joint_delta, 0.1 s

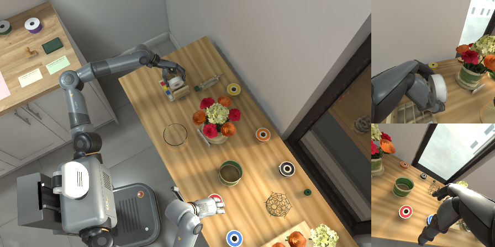R joints 70 71 -27 106 -106 99 -137, 524 -172 282, 0 0 -100, 100 0 0, 96, tips 17 -13 122, 29 106 123, 6 107 125, -18 107 121. L joints 110 117 -111 97 136 -47 9, 539 479 188, 12 -60 -79, -98 -19 -1, 69, tips 17 -3 124, 27 -89 125, 6 -89 125, -14 -43 57. Torso joints 579. Base. Camera 466 -313 1558, 5 37 -93, 97 -23 -4

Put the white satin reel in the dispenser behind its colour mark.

R499501500500501500500500 L475464459439582547442485t501481500i499511500m500509499r500500500 B500500500
